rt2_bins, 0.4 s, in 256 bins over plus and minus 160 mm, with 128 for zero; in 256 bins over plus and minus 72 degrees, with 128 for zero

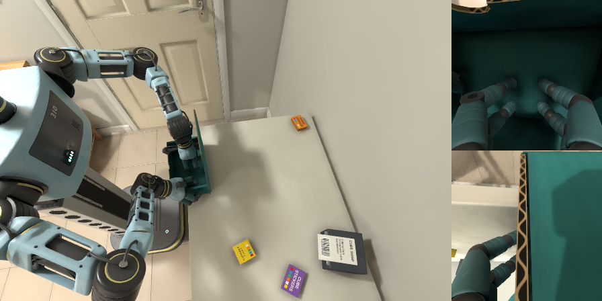R 428 -99 831, 68 6 -73, -9 100 0, 13, tips 18 -10 128, 19 19 129, -19 11 128, -19 -10 128. L 412 30 821, 2 -16 -99, -4 99 -16, 27, tips 18 22 131, 19 -22 131, -19 -22 131, -19 22 131. Base. Camera 546 -388 1659, 1 48 -88, 99 -13 -6

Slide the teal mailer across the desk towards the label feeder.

0 127 130 133 128 130 129 246 128 131 126 128 122 125 128 123 125 128 134 124 128 128 146 128 128 128 176 128 128 128 128 128 128 128 128 128 128 127 129 128 128 128
